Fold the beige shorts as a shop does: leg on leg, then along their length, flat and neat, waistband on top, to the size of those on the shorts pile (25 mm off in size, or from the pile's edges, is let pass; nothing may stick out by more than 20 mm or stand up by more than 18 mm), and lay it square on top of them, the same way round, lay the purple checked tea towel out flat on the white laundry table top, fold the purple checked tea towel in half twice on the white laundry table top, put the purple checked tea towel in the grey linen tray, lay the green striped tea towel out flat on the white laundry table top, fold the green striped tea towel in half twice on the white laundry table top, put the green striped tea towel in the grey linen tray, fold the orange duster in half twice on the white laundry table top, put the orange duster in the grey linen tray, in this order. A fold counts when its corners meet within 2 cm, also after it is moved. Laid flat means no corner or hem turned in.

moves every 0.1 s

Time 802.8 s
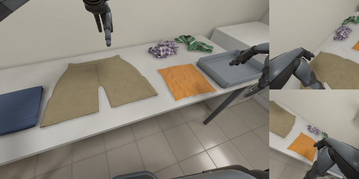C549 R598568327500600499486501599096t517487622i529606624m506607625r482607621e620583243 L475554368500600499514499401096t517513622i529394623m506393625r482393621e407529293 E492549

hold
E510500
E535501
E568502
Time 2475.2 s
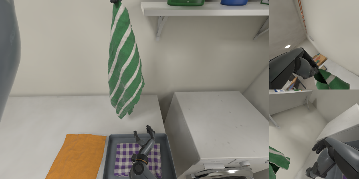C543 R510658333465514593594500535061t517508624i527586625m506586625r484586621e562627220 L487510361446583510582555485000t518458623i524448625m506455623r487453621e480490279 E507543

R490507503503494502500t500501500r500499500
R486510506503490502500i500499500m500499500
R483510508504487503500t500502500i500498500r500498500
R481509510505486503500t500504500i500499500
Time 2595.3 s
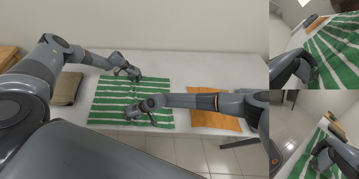C557 R497669309499600500400499506019t517531622i525566624m506567624r486567621e589575281 L501669378503600500400503505015t518467622i525437624m506433624r486437620e433566331 E521557

Rt499496501i500503501m500501501r500497500 L499505499t500498500i500502500m500502500
R502505500t500503500i500499500m500499500r500495500
Rt501508499i500496499m500498499 Lt500494499i500504500m500503500r500501500
Rt501513497i499493498m500496499 Lt500493498i500504499m500503500r500502500
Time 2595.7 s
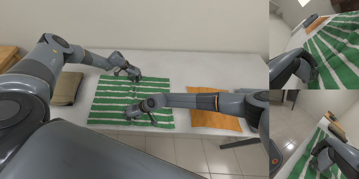C557 R497669308499600501400499506014t517534622i525564624m506566624r486563621e589574281 L501669378503600500400503505010t518464622i525439623m506436624r486438620e434566331 E521557

R501504500t502517494i499490497m500495498r500498500 L499504500t501490497i500506498m500503499
Rt501513496 Li500505499m500503500r500503500
Rt501510496i500494498m500496499r500498500 L499504500t501492498i500505499m500503500
R501503500t501507498i500495499
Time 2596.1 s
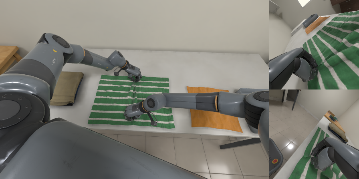C557 R497669308499600500400499506000t518544619i525559622m506561622r486561621e589574281 L501669378502600500400502505001t518458620i525442623m506439623r486441620e434566331 E521557

R501504500r500498500 Li500504499m500502499r500502500
Rt501505498 Lt500496499m500502500
Rt501504499i500496500m500499501r500498500 Lt500498500i500503500
Rt501502500i500497500 L499505499t500500501i500502500m500501500r500501500
Rt501505498i500496499m500498500 Lt500497500i500503500m500501500r500501500
R501505500t501506498i500495499r500498500 Lt500497499r500502500
Rt501508497i500494498m500498499 L498505500t500494498i500505499m500503499
Rt501509497m500497499 Lr500502500
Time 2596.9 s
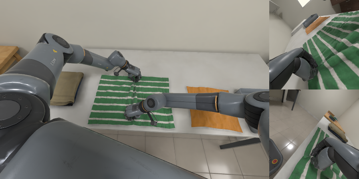C557 R497669308499600500400499506000t517543620i525558623m506559623r487557621e589575281 L501669378503600500400502505001t518459621i524443624m506441624r487445621e433566331 E521557

R501504500t502515494i499490497m500496499 Lt501489496i499508498m500505499
Rt502516493
Rt503517492i499488496m500495498r500499500 L498504500t502482492i499512496m500506498
Rt503518492 Lt503479490i499514494m500507497r500501500
Ri499487495m500494498r500498500 L499505500
Lt503478490r500501500
L498504500
Rt504518491 Li499515494m500507497r500501500
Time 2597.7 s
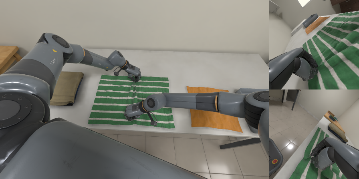C557 R497669308499600500400499506000t516544620i525558623m506558623r487555621e589574281 L501668378502600500400502505000t518458622i524443624m506443624r487447621e433565331 E521557

L499505500
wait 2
R500498500499500497500 L499499499499501498500
R500491500499500494500 L498492499499501494500
R498482500499500491500m500494498r500499500 L498483501500500491500r500501500
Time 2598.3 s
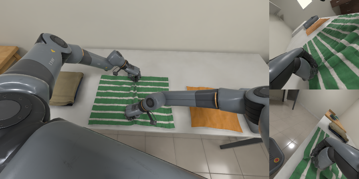C557 R497667308503600499400503506000t516545620i525558624m506558623r487555621e587570283 L501667377506600499400506505000t518458622i524443624m506443623r487447621e431565329 E521557

R498475500500500489500 L497476500500500489500
R498473499500500488500i499486495 L498473499499500487500
R499474499499500488500t504518492 L499474499499500487500
R500474500498500488500 L499474500500501487500
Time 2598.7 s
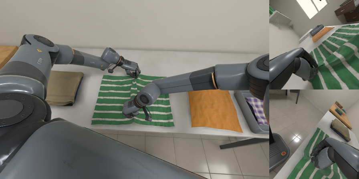C557 R497656308520598499402520506000t516545620i524558624m506557624r487554621e578550292 L501656378525597498403525505000t518458622i524443624m506444623r487448621e423564327 E521557

R501474500499500488500t504519491m500494497 L499475501500501488500
R501475500499500488500r500499500 L499476500499500488500
R501475499499499488500i499485494m500493497 L501475499499500488500
R502475499499499490500 L502476499499500490500
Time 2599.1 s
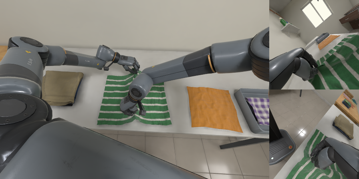C557 R499645308538593498408538505000t516545621i524558624m506558624r487554621e569536294 L501644377542591497409542505000t518458622i524442624m506443623r487448621e417564324 E521557

R504475499499500492500 L505476500500500492500
R508475499500500492500t504519491 L508476500500500492500
R510475499500500492500 L510475499499500492500
R511475499499500492500 L512475499499500492500
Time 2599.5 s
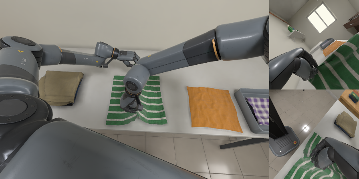C557 R502634308549587497413549505000t516545621i524558624m506557624r487554621e566525292 L505633377553585497415553505000t518458622i524442624m506443623r487448621e414562322 E521557

R513475499499500492500 L514476499500500492500
R514476499499500491500 L515476499500500491500
R515477499499500491500 L516477499499500491500
R516479499500500492500 L516479499499500492500
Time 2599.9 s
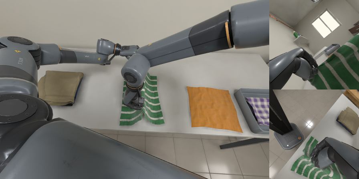C557 R508623307560580496420560504000t516545621i524558624m506558624r487554621e566517290 L511622377563577496423564504000t518458621i524442625m506443623r487448621e413562322 E521557

R516479499500500492500 L517480499500500492500
R517480499499500493500 L517481499500500493500
R517482499499500495500 L517482499500500494500e504499503
R519482499500500496500 L519481499500500495500e505497504
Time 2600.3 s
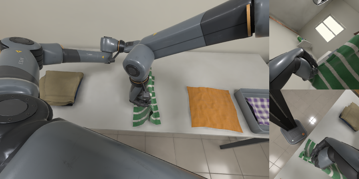C557 R516614307567574496426567504000t516545621i524558624m506558624r487554621e568510286 L519613377571570496430571504000t518458621i524442625m506443623r487448621e415562323 E521557

R520480499500500497500 L521481499500500495500
R521480499500500497500 L522480499500500495500
R522482498500500497500 L522481498500500496500
R523483498500500497500 L523483498500500496500
